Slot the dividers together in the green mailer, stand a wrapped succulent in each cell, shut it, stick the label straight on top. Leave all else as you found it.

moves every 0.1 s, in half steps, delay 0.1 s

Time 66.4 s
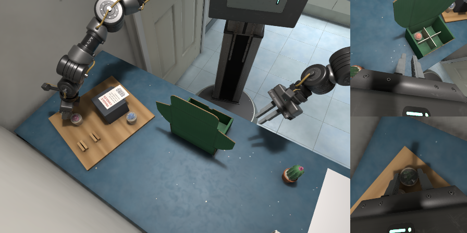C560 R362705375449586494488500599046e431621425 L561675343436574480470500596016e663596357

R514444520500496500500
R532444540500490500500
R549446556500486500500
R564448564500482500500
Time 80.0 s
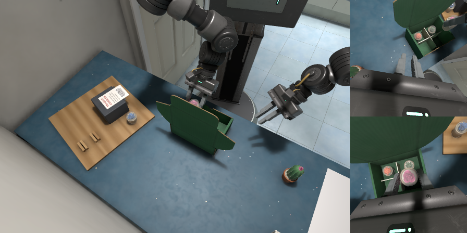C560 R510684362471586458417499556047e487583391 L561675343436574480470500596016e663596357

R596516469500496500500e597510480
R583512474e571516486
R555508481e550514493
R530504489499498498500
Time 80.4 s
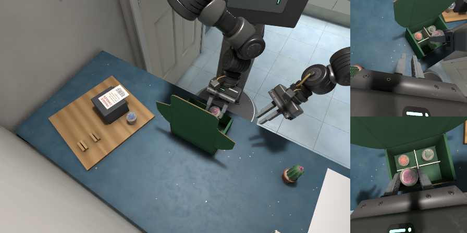C560 R528687356471586457416499554047e504585388 L561675343436574480470500596016e663596357

R512500496
hold
hold
hold
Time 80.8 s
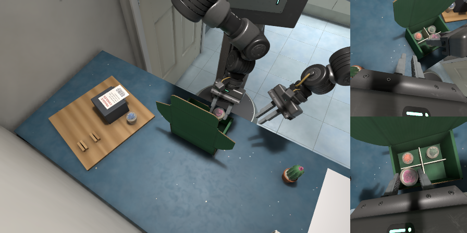C560 R529687356472586457416500554047e504586388 L561675343436574480470500596016e663596357

R499524498
R497550499498500501500
R497572499
R499576498
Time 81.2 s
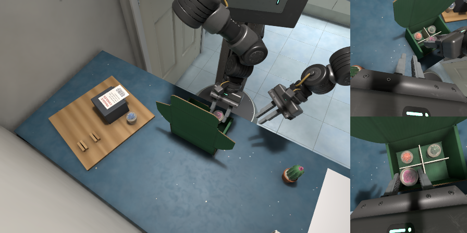C560 R528696356472586457416500554047e506593386 L561675343436574480470500596016e663596357

R499566498
R500546500
R500530500e492538497
R498522501500500500510e487536497
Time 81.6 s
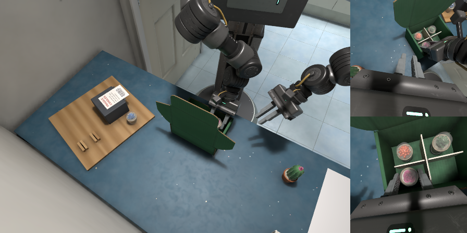C560 R528707355472586456416500554047e506604385 L561675343436574480470500596016e663596357

R498514501500500500509
R500506500
hold
R501500502
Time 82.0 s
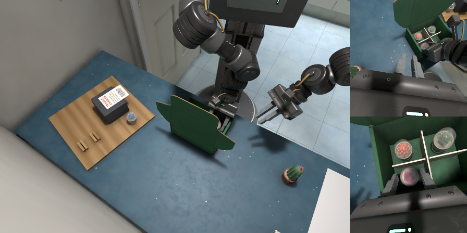C560 R528709355472586457416500554056e505607385 L561675343436574480470500596016e663596357

hold
hold
hold
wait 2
R500480500
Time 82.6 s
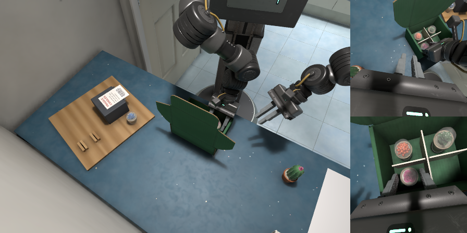C560 R528709355472586457416500554056e505607385 L561675343436574480470500596016e663596357

R503458501499498498500
R503434501
R495422503500500500500
R464428514501508502500e474434511
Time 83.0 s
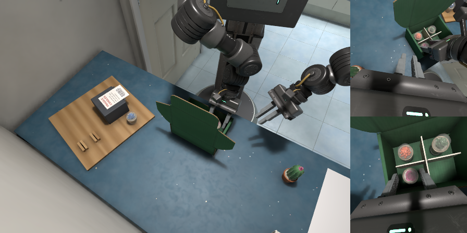C560 R528699356473586456415501553056e502597386 L561675343436574480471500596016e663596357

R434448529499514503507e471432514
R410472539499516503500e461448515
R398488543499518503500e445470515
R396496543498518501500e436488515
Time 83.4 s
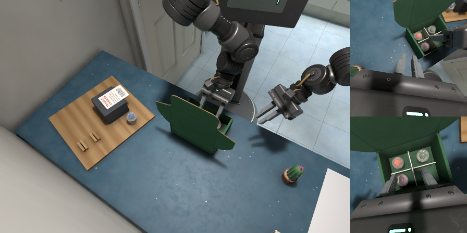C560 R511689362467585458422500562063e494586389 L561675343436574480470500596016e663596357

R396498542498518501500
R395498540499518503500
R394500538499516503500
R394502534499516503500
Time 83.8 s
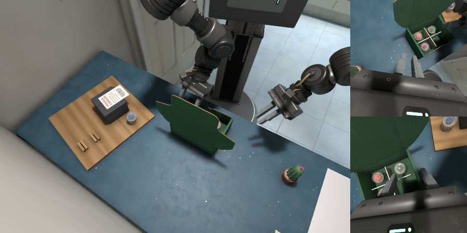C560 R492689370462584461429500570063e477585393 L561675343436574480471500596016e663596357

R393502527499516503500e420498536
R390504522497518504500e420498541
R391504515497518504500e418502546
R391504506499518503500e414510552
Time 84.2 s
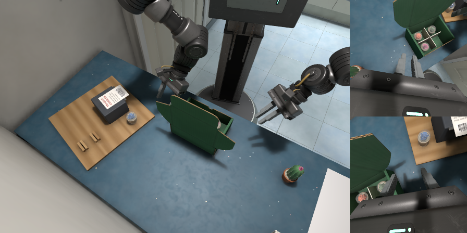C560 R470690375456583465438500578063e460586401 L561675343436574480470500596016e663596357

R392504494499520503500e409522560
R398506480497520504500e425528551
R410508469497518504500e446532539
R437504469496514502500e463528528
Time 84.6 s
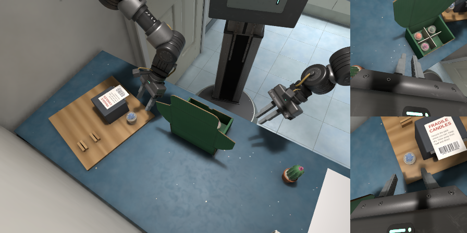C560 R446691371449581471450500587063e444591411 L561675343436574480470500596016e663596357

R462502479498510501500e480522514
R485500488
R496498496
hold
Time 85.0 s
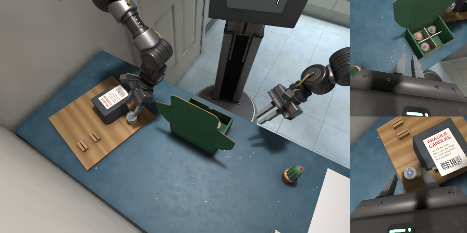C560 R441692368448581473454500589063e442594413 L561675343436574480470500596016e663596357

hold
hold
R496516497
R493534495
R488546495e496544496
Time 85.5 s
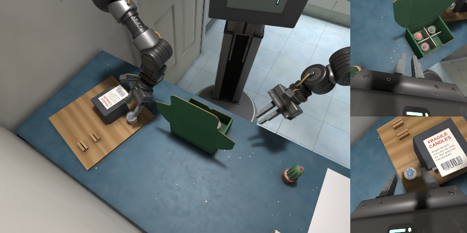C560 R440694368448581473454500589063e442596413 L561675343436574480470500596016e663596357

R488550495e488552504
R488542495e488548506
R491532496e489540505
R494524496e489532505
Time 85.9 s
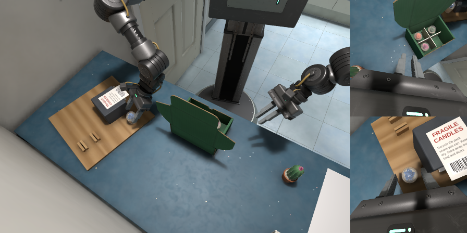C560 R438703367448581473454500589063e440606414 L561675343436574480470500596016e663596357

R495518498500500500497e492524506
R496510497500500500496e496512502
R500506500e500506500
R500502500500500500497e500502500
